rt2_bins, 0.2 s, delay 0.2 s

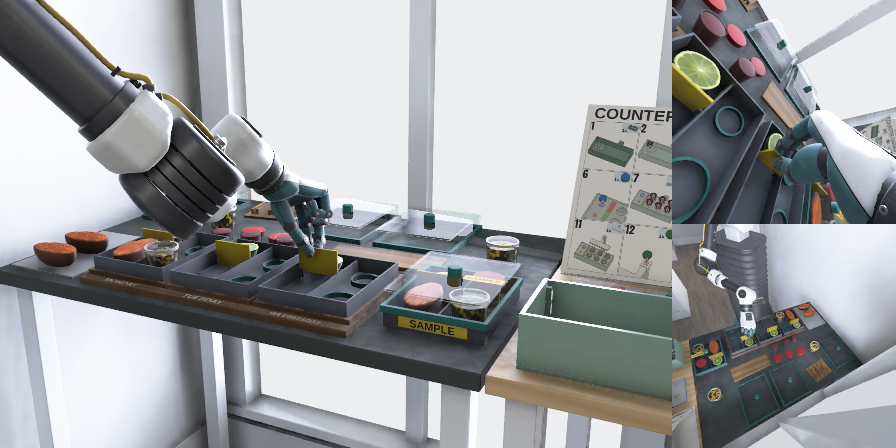R 376 -600 70, -17 -29 -94, 76 -65 6, 0, tips 15 41 124, 24 53 126, 7 53 125, -10 43 56, -22 42 51. Base. Camera -722 -403 439, 94 -20 -28, -22 -98 -2

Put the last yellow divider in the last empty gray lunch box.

0 128 128 126 127 126 128 255 128 128 128 128 128 128 128 128 128 128 128 128 128 128 128 128 128 128
